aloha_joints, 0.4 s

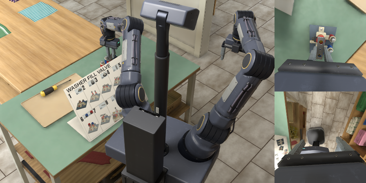R joints -14 14 11 86 -21 89 27, 418 -152 364, 0 0 -100, 0 -100 0, 110. L joints 14 50 -56 64 30 66 126, 456 584 102, 0 0 -100, -11 99 0, 23. Torso joints 585. Base. Camera -909 -441 1383, 62 39 -68, 51 -86 -2
[0.251, 0.881, -0.976, 1.124, 0.532, 1.144, 2.193, 0.21, -0.249, 0.241, 0.194, 1.500, -0.361, 1.562, 0.473, 1.00, 0.585, 0.000, 0.000, 0.000]

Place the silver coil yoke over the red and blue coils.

[0.252, 0.884, -0.974, 1.127, 0.533, 1.138, 2.192, 0.00, -0.249, 0.241, 0.194, 1.500, -0.361, 1.562, 0.473, 1.00, 0.585, 0.000, 0.000, 0.000]
